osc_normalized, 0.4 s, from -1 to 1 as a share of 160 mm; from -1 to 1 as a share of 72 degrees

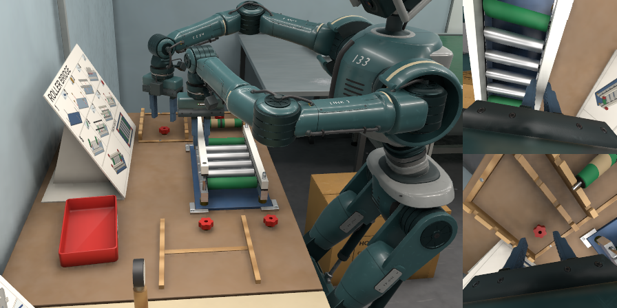R 576 -268 61, 0 1 -100, -87 50 0, 52. L 483 -2 103, 0 0 -100, 100 0 0, 15. Base. Camera 557 1135 647, -12 -88 -45, -99 12 3

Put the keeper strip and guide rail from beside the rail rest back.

[0.000, 0.000, 0.000, 0.000, 0.000, 0.000, 0.05, -0.002, -0.002, -0.034, 0.000, 0.000, 0.000, 1.00, 0.000, 0.000, 0.000]
